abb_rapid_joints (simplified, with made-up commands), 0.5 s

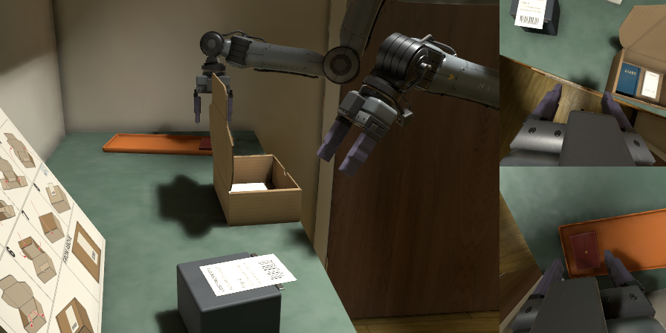R joints 13 -5 38 94 -9 -104 -95, 442 -414 890, 6 16 -98, 92 -38 0, 79. L joints -16 -1 -13 127 39 -76 -34, 421 212 961, 53 -3 -85, -7 -100 -1, 77. Torso joints 539. Base. Camera 892 935 1242, -37 -87 -33, -92 38 2
T_ROB_R: MoveAbsJ [12.7,-5.1,38.1,93.9,-9.0,-103.8,-95.2], v10, fine, tool0;
T_ROB_R: g_MoveTo 79.0;
T_ROB_L: MoveAbsJ [-16.2,-0.9,-13.0,126.8,38.9,-76.3,-33.6], v10, fine, tool0;
T_ROB_L: g_MoveTo 76.5;
Set_torso [538.8];
Set_base [0.0,0.0,0.0];

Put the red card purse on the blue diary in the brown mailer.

T_ROB_R: MoveAbsJ [12.4,-3.6,39.1,85.4,-9.8,-95.9,-96.0], v150, fine, tool0;
Set_base [0.0,0.1,0.0];
